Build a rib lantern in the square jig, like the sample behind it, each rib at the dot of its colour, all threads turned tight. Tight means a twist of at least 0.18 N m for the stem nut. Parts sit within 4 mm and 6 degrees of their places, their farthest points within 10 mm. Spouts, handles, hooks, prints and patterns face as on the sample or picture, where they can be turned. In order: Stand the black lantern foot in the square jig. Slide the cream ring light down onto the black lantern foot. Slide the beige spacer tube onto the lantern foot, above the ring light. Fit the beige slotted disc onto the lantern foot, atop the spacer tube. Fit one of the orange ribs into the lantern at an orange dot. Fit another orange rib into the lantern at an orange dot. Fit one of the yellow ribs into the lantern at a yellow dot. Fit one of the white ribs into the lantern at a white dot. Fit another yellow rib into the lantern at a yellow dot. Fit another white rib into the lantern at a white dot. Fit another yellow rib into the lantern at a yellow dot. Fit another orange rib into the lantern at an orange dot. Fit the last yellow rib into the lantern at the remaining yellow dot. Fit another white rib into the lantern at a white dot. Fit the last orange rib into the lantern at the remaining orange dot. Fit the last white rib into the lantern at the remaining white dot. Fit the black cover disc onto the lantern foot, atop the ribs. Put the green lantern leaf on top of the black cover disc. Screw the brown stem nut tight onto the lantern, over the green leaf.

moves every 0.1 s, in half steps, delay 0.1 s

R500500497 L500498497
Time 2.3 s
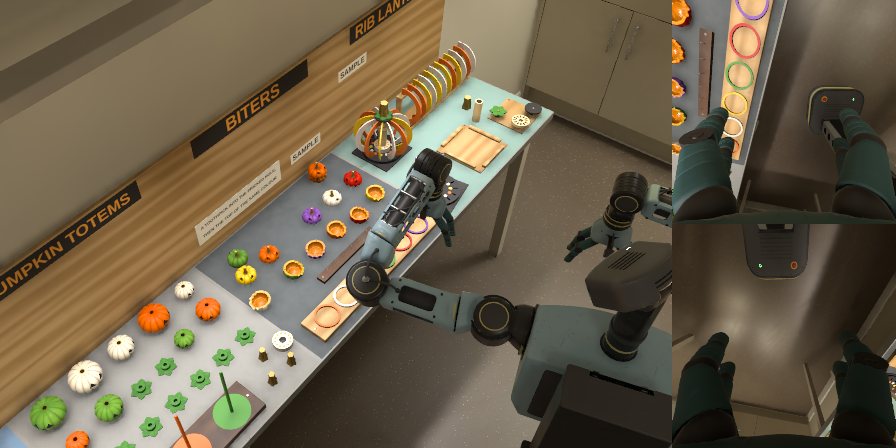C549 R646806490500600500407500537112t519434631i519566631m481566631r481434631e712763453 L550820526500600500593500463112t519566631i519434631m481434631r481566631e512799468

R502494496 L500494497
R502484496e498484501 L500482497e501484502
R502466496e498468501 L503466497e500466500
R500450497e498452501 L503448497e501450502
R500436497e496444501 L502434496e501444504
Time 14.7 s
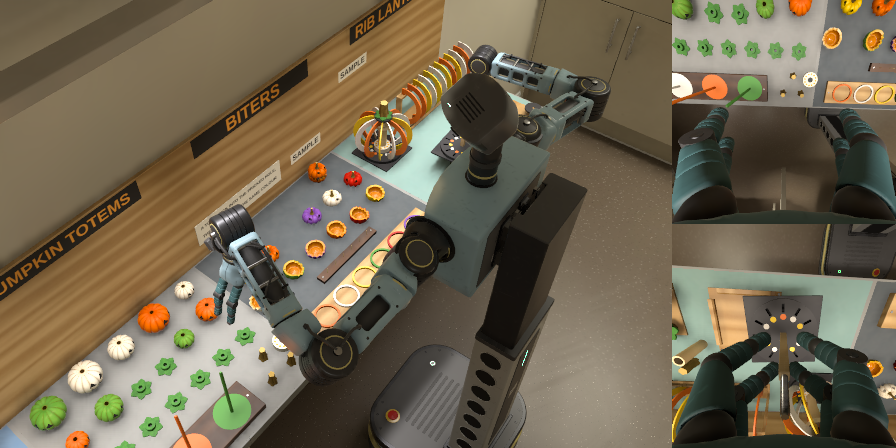C549 R598831645499600499441499419026t519479631i519521631m481511630r481489629e659776598 L446793459500600500561500579112t519566631i519434631m481434631r481566631e491771407

R554538577504508499500
R538548552
R524550532
R513542515
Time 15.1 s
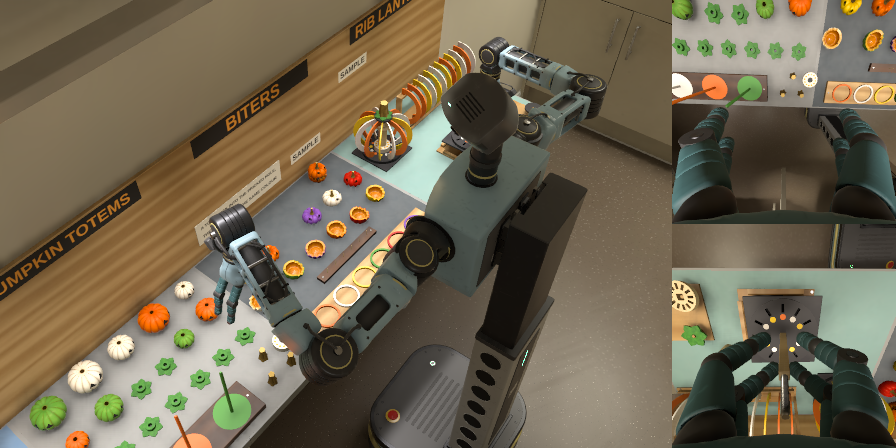C549 R608836659499600499437499422026t519479631i519521631m481511630r481488629e657775600 L446793460500600500561500579112t519566631i519434631m481434631r481566631e491771407

R507530505
hold
R502506499
hold
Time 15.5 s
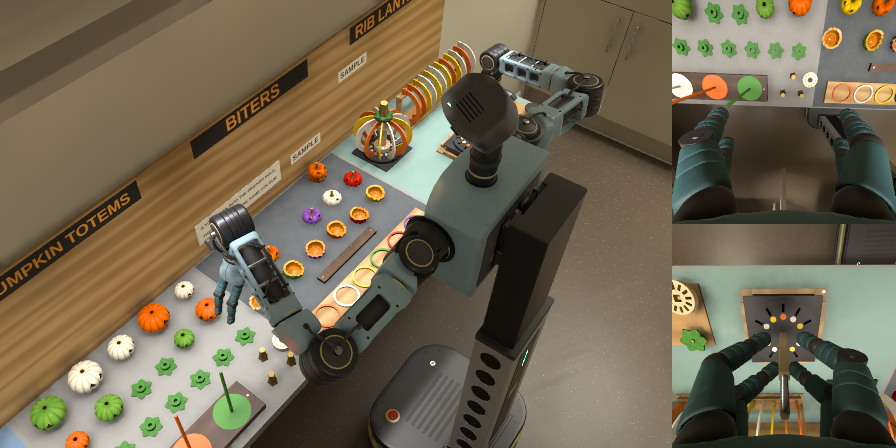C549 R610842661500600500437500423026t519479631i519521631m481511630r481488629e656775601 L446793459500600500561500579112t519566631i519434631m481434631r481566631e491771407

hold
hold
hold
hold
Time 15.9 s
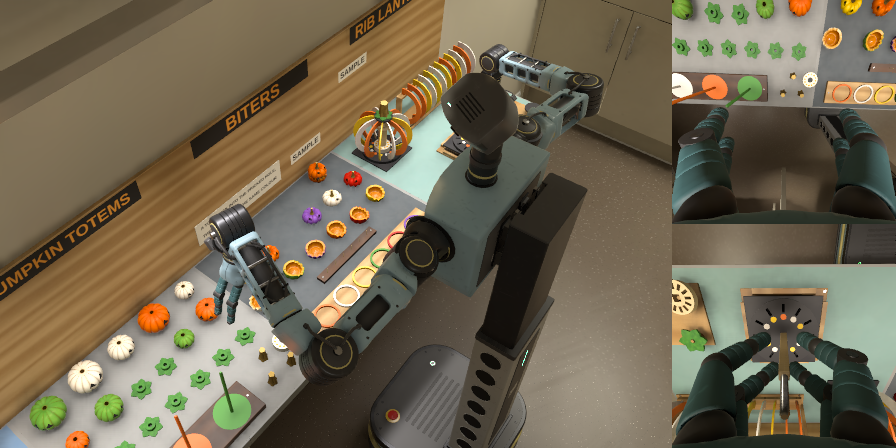C549 R610843661500600500437500423026t519479631i519521631m481511630r481488629e656775601 L446793459500600500561500579112t519566631i519434631m481434631r481566631e491771407

hold
hold
R500496497
hold
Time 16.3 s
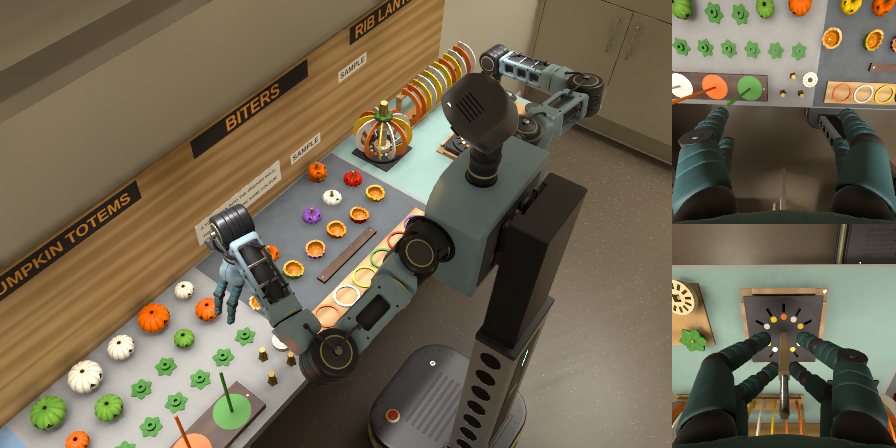C549 R610843661500600500437500423026t519479631i519521631m481511630r481488629e656775601 L446793459500600500561500579112t519566631i519434631m481434631r481566631e491771407

hold
R500500497
R500504497
R500508497
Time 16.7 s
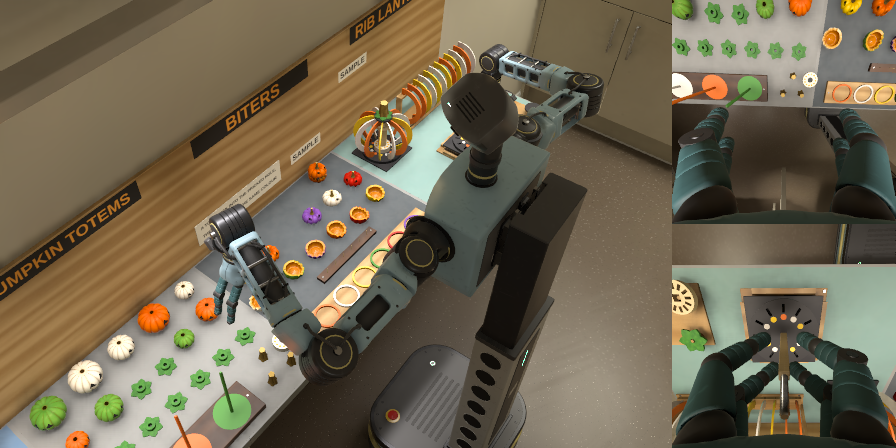C549 R609843661500600500437500423026t519479631i519521631m481511630r481488629e656775601 L446793459500600500561500579112t519566631i519434631m481434631r481566631e491771407

R499512498
R499514498
R499514498
R502512499
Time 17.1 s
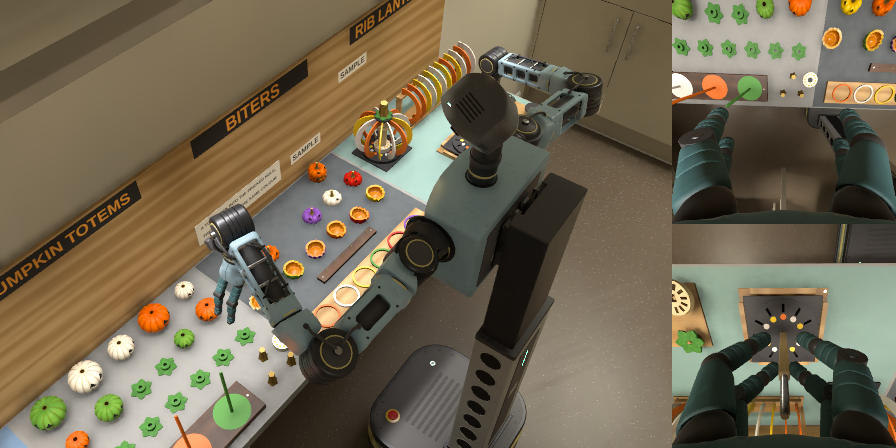C549 R609845661500600500437500423026t519479631i519521631m481511630r481488629e656775602 L446793459500600500561500579112t519566631i519434631m481434631r481566631e491771407

R502508499
hold
hold
hold
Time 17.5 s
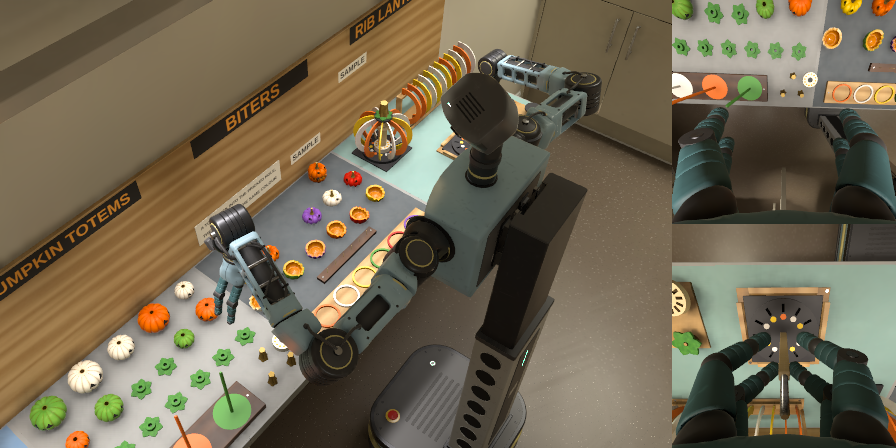C549 R609847661500600500437500423026t519479631i519521631m481511630r481488629e655775602 L446793459500600500561500579112t519566631i519434631m481434631r481566631e491771407

R502498496m500488495r500511495
Rm500496499r500504499
Rt500499500i500501500m500501500r500499500
R502498499t500496500i500504500m500503500r500497500
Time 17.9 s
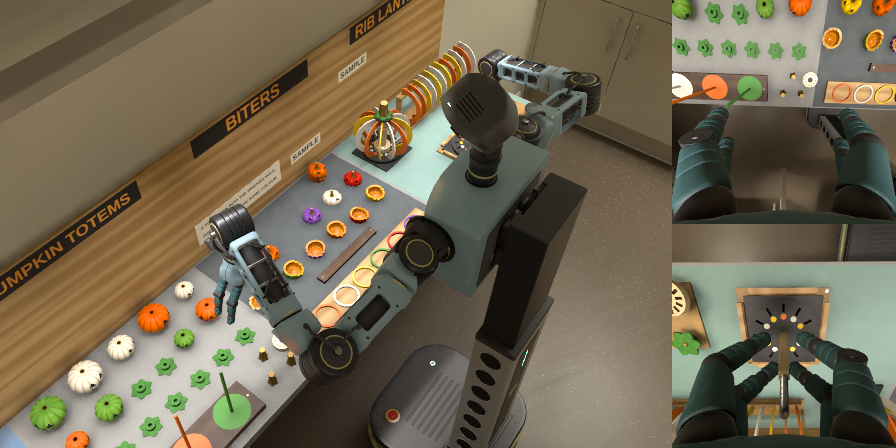C549 R609847661500600501437500423026t519479631i519521631m481512630r481488630e655775602 L446793459500600500561500579112t519566631i519434631m481434631r481566631e491771407

Rt500494500i500506500m500505500r500496500
Rt500484500i500515500m500522501r500478500
Rt500481500i500519500m500528501r500472501
Rt500486500
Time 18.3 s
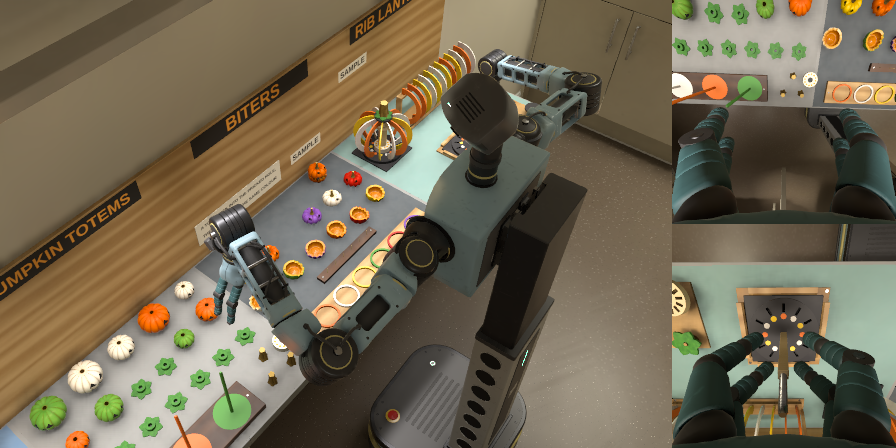C549 R609847661500600501437500423047t519467631i519530632m481524631r481475631e655775602 L446793459500600500561500579112t519566631i519434631m481434631r481566631e491771407

Rm500514500
hold
hold
hold
R502496499
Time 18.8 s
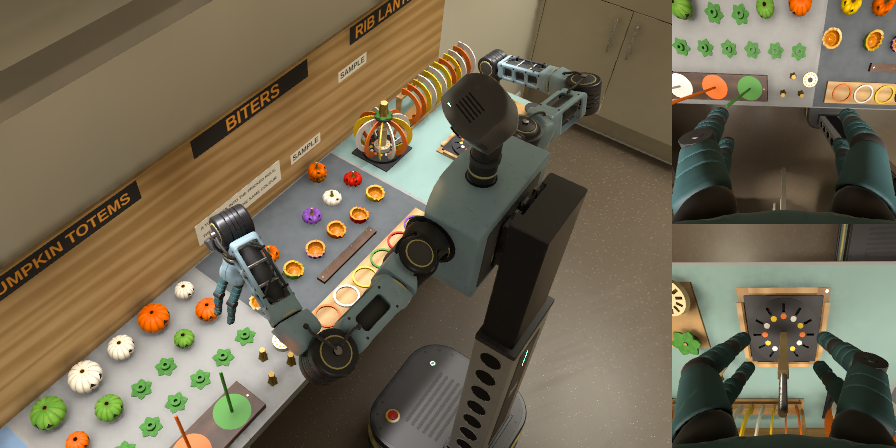C549 R609847661500600501437500423069t519457631i519542632m481542631r481458631e655775602 L446793459500600500561500579112t519566631i519434631m481434631r481566631e491771407

R502482499
R502464499
R500450497
R500442497e505506493
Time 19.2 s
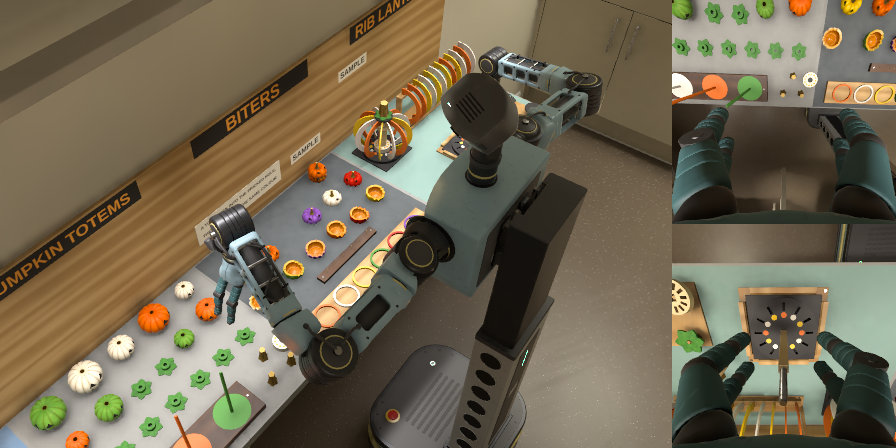C549 R609843661500600501437500423069t519457631i519543632m481543631r481457631e656775602 L446793459500600500561500579112t519566631i519434631m481434631r481566631e491771407

R500440497
R502440499
R500440497499502498500
R495436491497504497500
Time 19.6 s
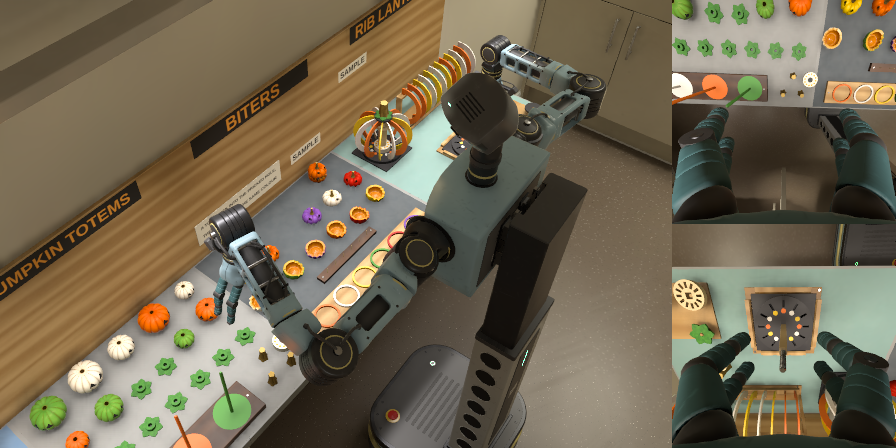C549 R609834661500600501437500423069t519457631i519543632m481543631r481457631e657776601 L446793459500600500561500579112t519566631i519434631m481434631r481566631e491771407

R473436468495510494500
R450442443488518489500
R426458416484528484500
R411474400479534481500
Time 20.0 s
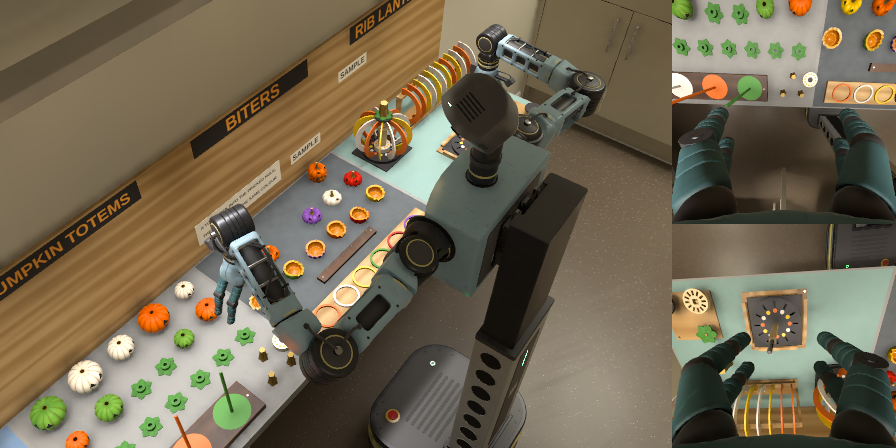C549 R604823655503600497432500427069t519457631i519543632m481543631r481457631e656775602 L446793459500600500561500579112t519566631i519434631m481434631r481566631e491771407

R404490390476536481500
R403500388475538482500
R403508388473538483500
R403512388473538483500
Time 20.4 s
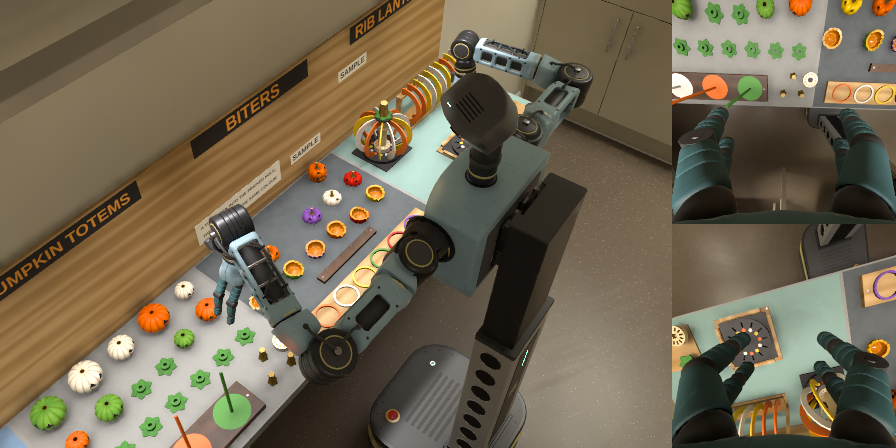C549 R588822637512598483418501443069t519457631i519543632m481543631r481457631e649772608 L446793459500600500561500579112t519566631i519434631m481434631r481566631e491771407

R405516387473538486500
R405518387471538488500
R405520387469538492500e433494535 Le500502500
R403522388469538492500e429496531
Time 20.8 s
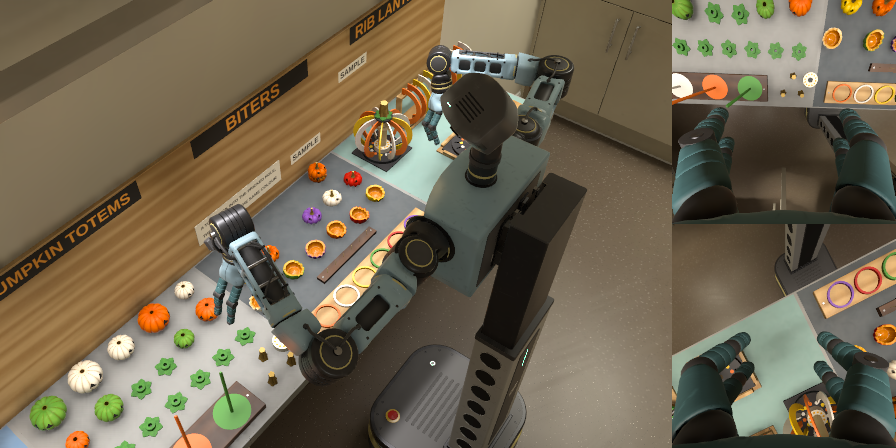C549 R572824619515593466408501462069t519457631i519543632m481543631r481457631e639771615 L446793459500600500561500579112t519566631i519434631m481434631r481566631e491771407

R403524388469538495500e432498528
R406526388469538495500e433504525
R406526388469538497500e436508520
R406526388467540499500e437508519
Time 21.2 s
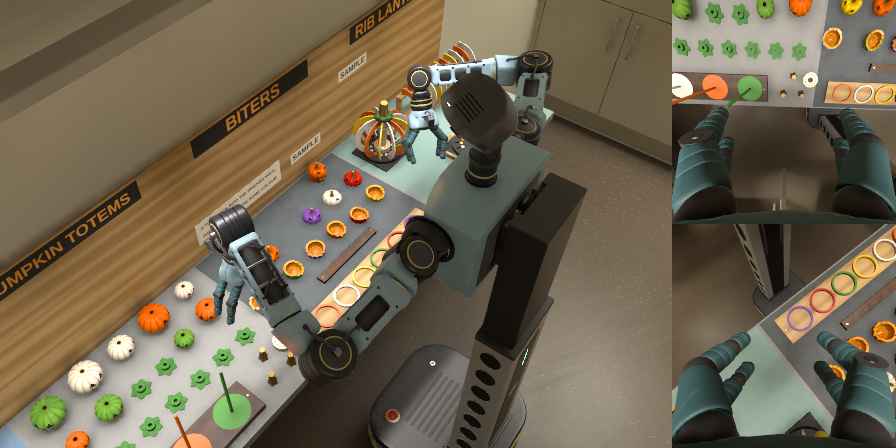C549 R556828600510585449402501482069t519457631i519543632m481543631r481457631e627771620 L446793459500600500561500579112t519566631i519434631m481434631r481566631e491772407

R406526388469540500500
R406526388467540501500
R408526387469540503500
R406526388468540506500
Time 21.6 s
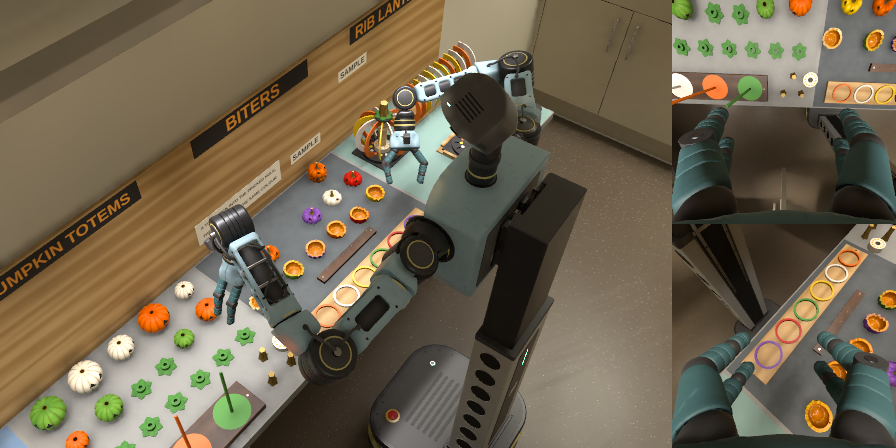C549 R540832581499575433400501503069t519457631i519543632m481543631r481457631e616773623 L446793459500600500561500579112t519566631i519434631m481434631r481566631e491772407

R408526387470540507500e439534502
R407526390471538509500e436536499
R410528390471538509500e436538496
R415526396472538510500e437544490
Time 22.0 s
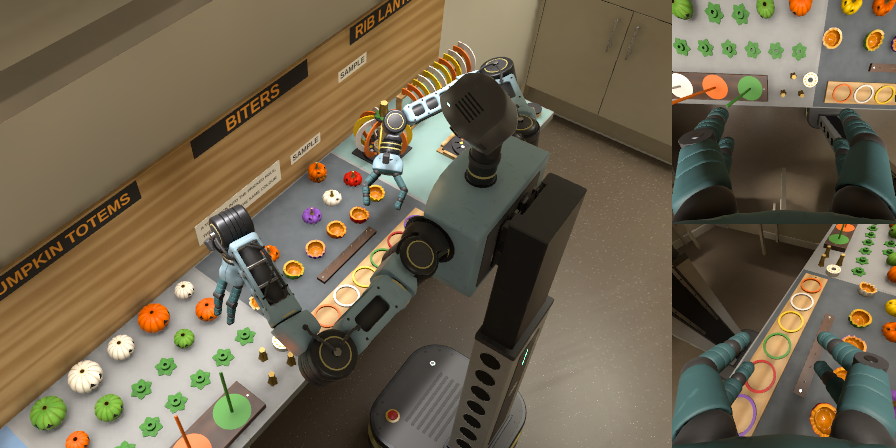C549 R523836562482562424403500524069t519457631i519543632m481543631r481457631e606778624 L446793459500600500561500579112t519566631i519434631m481434631r481566631e491772407

R429524413476532509500
R447520434484524509500
R471512462490516506500
hold
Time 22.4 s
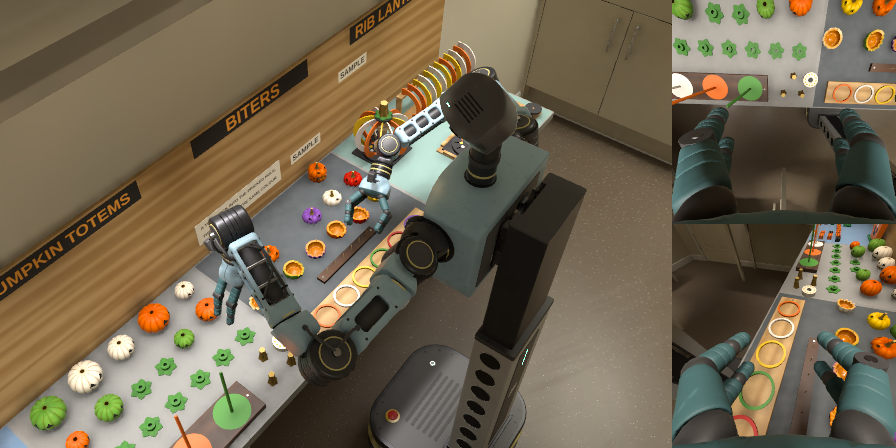C549 R511840548467552421408501539069t519457631i519543632m481543631r481457631e596784622 L446793459500600500561500579112t519566631i519434631m481434631r481566631e491772407

hold
hold
hold
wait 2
R501502502
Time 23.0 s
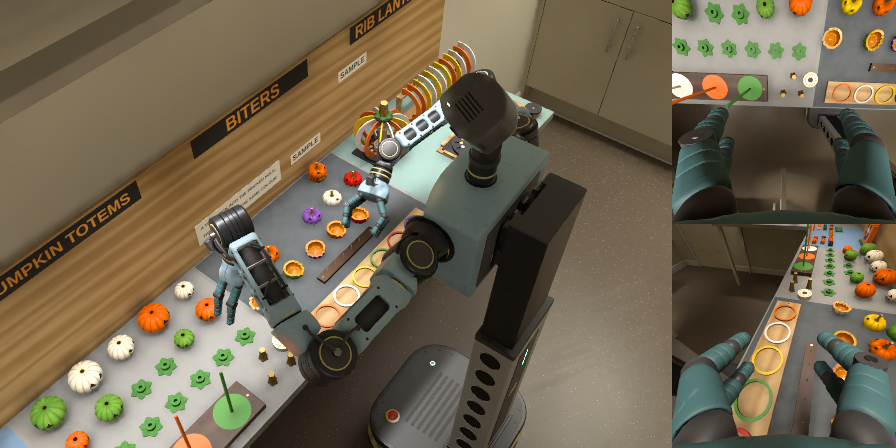C549 R510840547464550421409500542069t519457631i519543632m481543631r481457631e595786622 L446793459500600500561500579112t519566631i519434631m481434631r481566631e491772407

R503502503
hold
hold
hold
